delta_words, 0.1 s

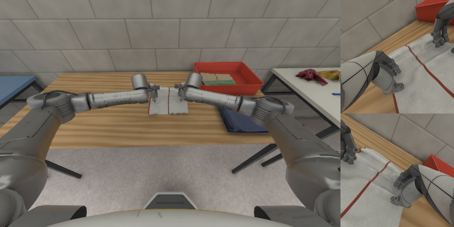R 75 530 618, -14 99 1, -3 -2 100, 30, tips 15 28 134, 25 74 135, 7 74 136, -11 74 131. L -106 531 607, 14 99 1, -3 1 -100, 30, tips 15 -27 134, 25 -74 135, 6 -74 135, -11 -74 131. Base. Head 0 49. Camera 566, 0 75 66, 100 0 0

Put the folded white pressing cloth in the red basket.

R left 1 down 10 tipaway 0 close 1t500499500i500501500m500500500r500500501 L down 10 near 1 tipaway 0 close 1t500500500i500499500m500500500r500500500 B500500500
